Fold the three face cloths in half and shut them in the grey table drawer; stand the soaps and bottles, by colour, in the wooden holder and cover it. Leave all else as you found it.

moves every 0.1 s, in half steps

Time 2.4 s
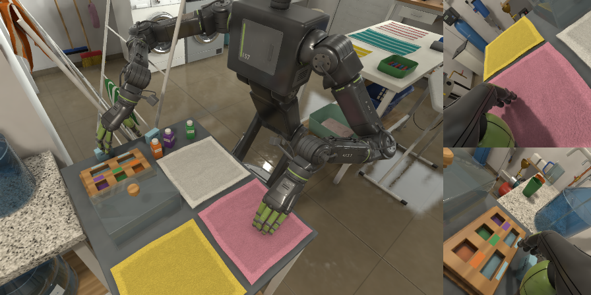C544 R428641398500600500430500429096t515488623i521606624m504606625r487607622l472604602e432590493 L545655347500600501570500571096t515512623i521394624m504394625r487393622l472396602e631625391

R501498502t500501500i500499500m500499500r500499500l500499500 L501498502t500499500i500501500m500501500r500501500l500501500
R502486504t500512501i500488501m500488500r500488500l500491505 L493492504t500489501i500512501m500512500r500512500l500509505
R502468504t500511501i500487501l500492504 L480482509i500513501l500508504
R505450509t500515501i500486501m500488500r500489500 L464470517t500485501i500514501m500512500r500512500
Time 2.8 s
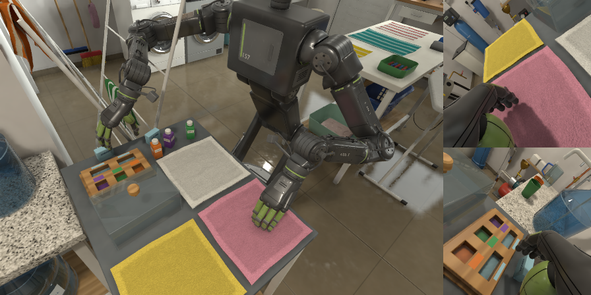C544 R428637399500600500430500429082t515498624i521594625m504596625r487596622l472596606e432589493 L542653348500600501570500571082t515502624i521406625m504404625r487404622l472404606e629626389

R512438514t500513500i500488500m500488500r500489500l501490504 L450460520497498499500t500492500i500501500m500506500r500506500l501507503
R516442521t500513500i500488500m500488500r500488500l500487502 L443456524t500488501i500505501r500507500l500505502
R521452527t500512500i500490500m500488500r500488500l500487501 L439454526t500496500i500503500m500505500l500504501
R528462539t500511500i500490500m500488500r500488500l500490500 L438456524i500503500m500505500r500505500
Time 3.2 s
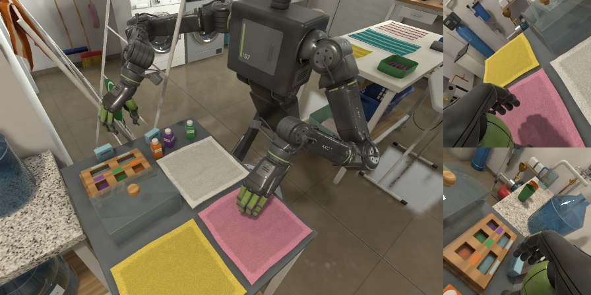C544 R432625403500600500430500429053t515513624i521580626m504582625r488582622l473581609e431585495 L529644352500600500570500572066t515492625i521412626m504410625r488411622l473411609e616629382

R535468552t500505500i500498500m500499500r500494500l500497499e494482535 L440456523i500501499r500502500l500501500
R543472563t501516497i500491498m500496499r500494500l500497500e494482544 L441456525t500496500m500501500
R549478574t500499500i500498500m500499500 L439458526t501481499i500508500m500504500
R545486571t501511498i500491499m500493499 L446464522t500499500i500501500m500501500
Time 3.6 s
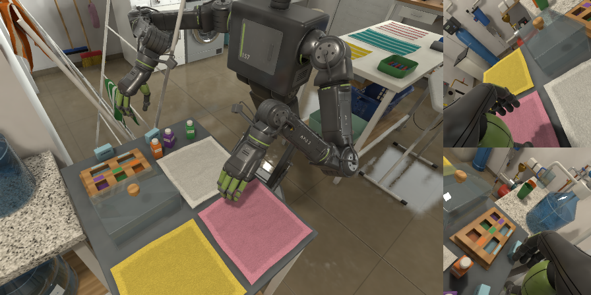C544 R441620417500600499430499429038t515523624i521573625m504577625r488575622l473577609e430582505 L516635357500600500570500571053t516483625i521415626m504414625r488413622l473411609e598630376

R538492559502498499500t499495501i500501501m500497500 L459472517t500505500i500501500
R525496539 L479484511t499511500
L493494504i500499500m500499500
L500498500
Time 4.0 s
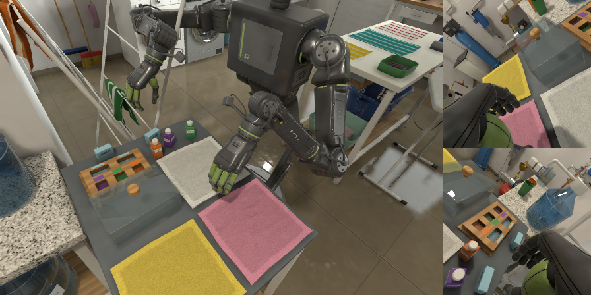C544 R445620424500600500430500428039t515520624i521574626m504574625r488575622l473577609e430581511 L512632359501600500570500571063t515492625i521414625m504414625r488413622l473411609e590629374

Rt500499500
R503498501
hold
hold
R504496503 L504496503
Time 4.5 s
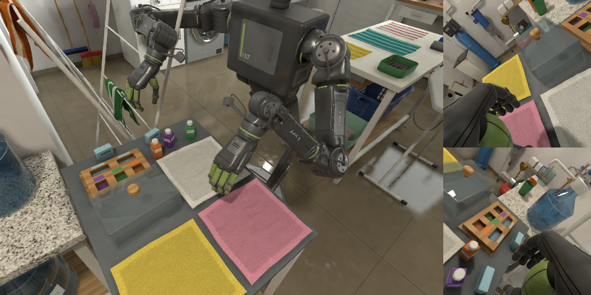C544 R445620424500600500430500428040t515519624i521574626m504574625r488575622l473577609e430581511 L512632359500600500570500571064t515492624i521414625m504414625r488413622l473411609e590629374

hold
hold
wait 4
B499501500
B499502500
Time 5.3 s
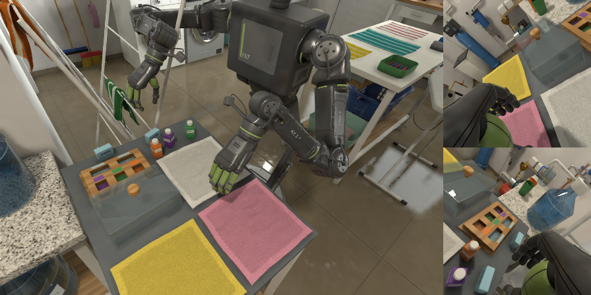C544 R446620424500600500430500428040t515519624i521574626m504574625r488575622l473577609e430581511 L512632359500600500570500571064t515492624i521414625m504414625r488413622l473411609e590629374

B499502499
B499502499
B498503500
B498503500
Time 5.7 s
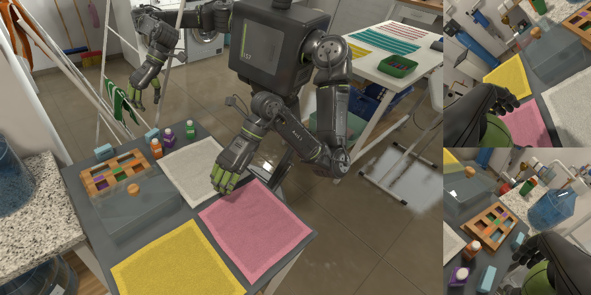C544 R447620424500600500430500428040t515519624i521574626m504574625r488575622l473577609e431581511 L513632359500600500570500571064t515492624i521414625m504414625r488413622l473411609e591629374

B498503499
B498503499
B498503499
B498504500
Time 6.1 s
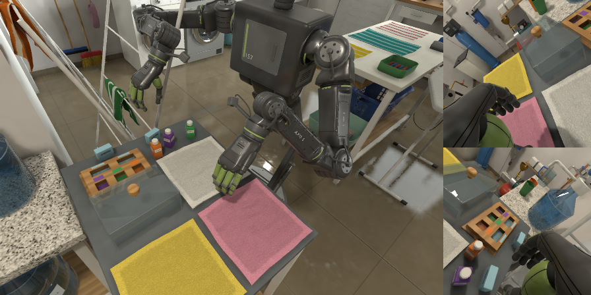C544 R449620424500600500430500428040t515519624i521574626m504574625r488575622l473577609e433581511 L514632359500600500570500571064t515492624i521414625m504414625r488413622l473411609e592629374

B497504499
B497504499
R504496503 B497504499
B497504500
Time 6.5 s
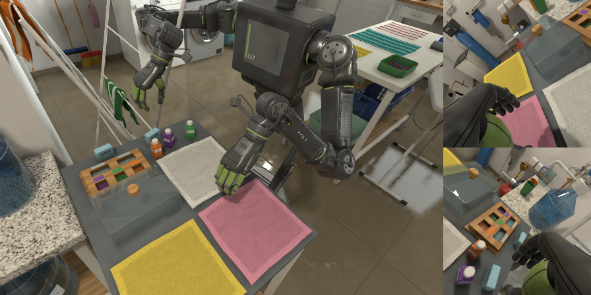C544 R450619424500600500430500429040t515519624i521574626m504574625r488575622l473577609e435581511 L516632358500600500571500571064t515492624i521414625m504414625r488413622l473411609e594629373

B497504499
R504498500 B497505499
B497505499
B497505499
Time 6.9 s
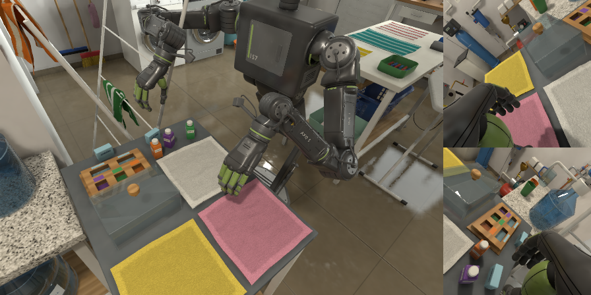C544 R453619424500600500430500429040t515519624i521574626m504574625r488575622l473577609e437581511 L518632358500600500571500571064t515492624i521414625m504414625r488413622l473411609e596629373

B497505499
R503498501 B501498500
B506491502
B507489503
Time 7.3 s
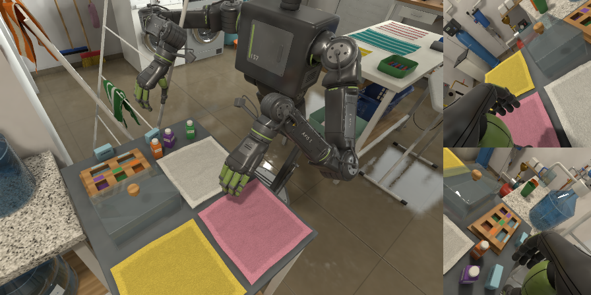C544 R452619423500600500430500429040t515519624i521574626m504574625r488575622l473577609e437581511 L518632358500600500571500571064t515492624i521414625m504414625r488413622l473411609e596629373

hold
hold
hold
hold
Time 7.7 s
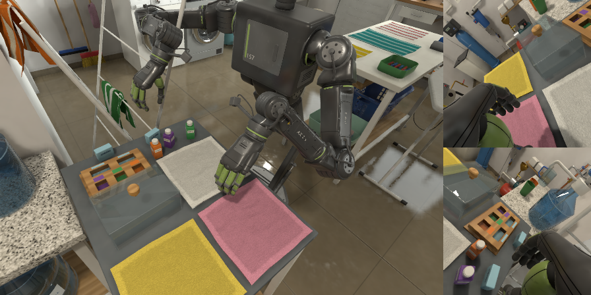C544 R450619424500600500430500429040t515519624i521574626m504574625r488575622l473577609e435581511 L516632359500600500570500571064t515492624i521414625m504414625r488413622l473411609e594629373

hold
hold
hold
hold
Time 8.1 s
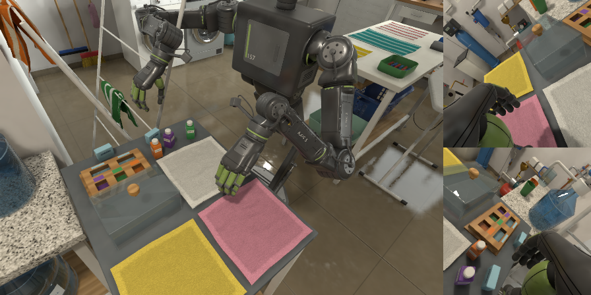C544 R450620424500600500430500429040t515519624i521574626m504574625r488575622l473577609e435581511 L516632358500600500570500571064t515492624i521414625m504414625r488413622l473411609e594629373

hold
hold
hold
hold
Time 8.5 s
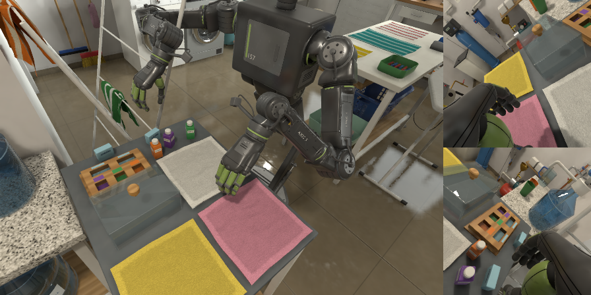C544 R450619424500600500430500429040t515519624i521574626m504574625r488575622l473577609e435581511 L516632358500600500570500571064t515492624i521414625m504414625r488413622l473411609e594629373

hold
hold
hold
hold
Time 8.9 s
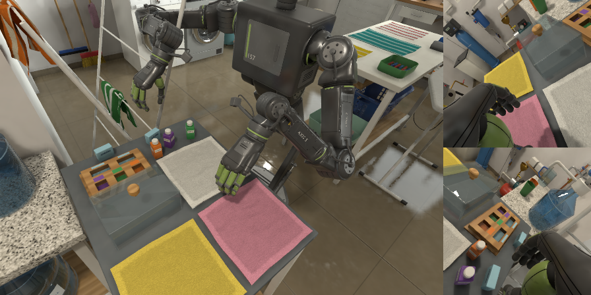C544 R450619424500600500430500429040t515519624i521574626m504574625r488575622l473577609e435581511 L516632358500600500570500571064t515492624i521414625m504414625r488413622l473411609e594629373

hold
hold
hold
hold
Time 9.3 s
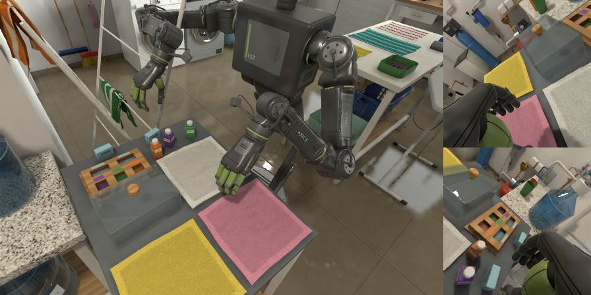C544 R450619424500600500430500429040t515519624i521574626m504574625r488575622l473577609e435581511 L516632358500600500570500571064t515492624i521414625m504414625r488413622l473411609e594629373

hold
hold
hold
hold
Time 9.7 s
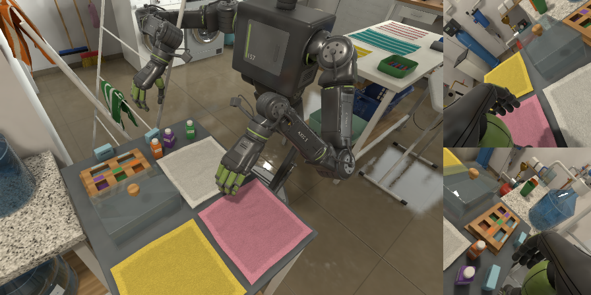C544 R450619424500600500430500429040t515519624i521574626m504574625r488575622l473577609e435581511 L516632358500600500570500571064t515492624i521414625m504414625r488413622l473411609e594629373

hold
hold
hold
hold
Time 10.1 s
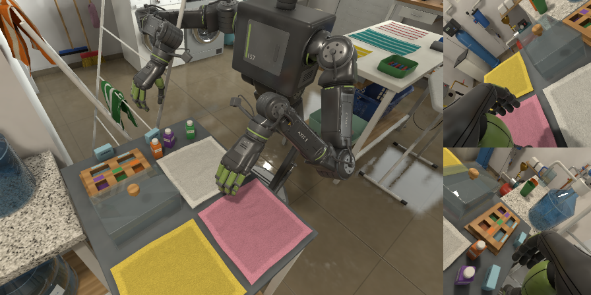C544 R450619424500600500430500429040t515519624i521574626m504574625r488575622l473577609e435581511 L516632358500600500570500571064t515492624i521414625m504414625r488413622l473411609e594629373

hold
hold
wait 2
E499499
E486494
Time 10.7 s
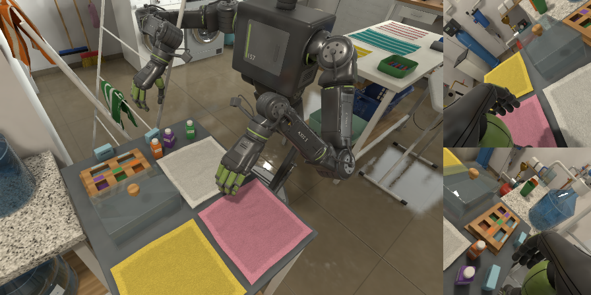C544 R450619424500600500430500429040t515519624i521574626m504574625r488575622l473577609e435581511 L516632358500600500570500571064t515492624i521414625m504414625r488413622l473411609e594629373

E461482
E428468
E396453
E372443
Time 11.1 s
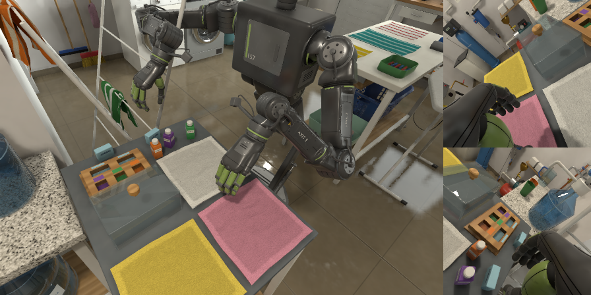C544 R450619424500600500430500429040t515519624i521574626m504574625r488575622l473577609e435581511 L516632358500600500570500571064t515492624i521414625m504414625r488413622l473411609e594629373

E358437
E358436
E370441
E393452
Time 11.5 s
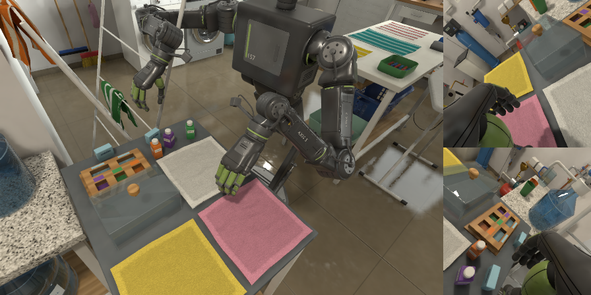C544 R450619424500600500430500429040t515519624i521574626m504574625r488575622l473577609e435581511 L516632358500600500570500571064t515492624i521414625m504414625r488413622l473411609e594629373

E426467
hold
hold
hold
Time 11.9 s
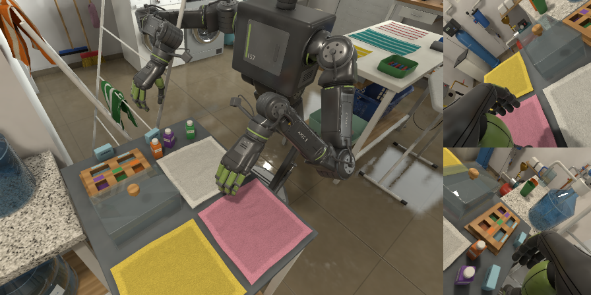C544 R450619424500600500430500429040t515519624i521574626m504574625r488575622l473577609e435581511 L516632358500600500570500571064t515492624i521414625m504414625r488413622l473411609e594629373

hold
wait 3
R502498500
R502496490498496496500
R497490470494488490500
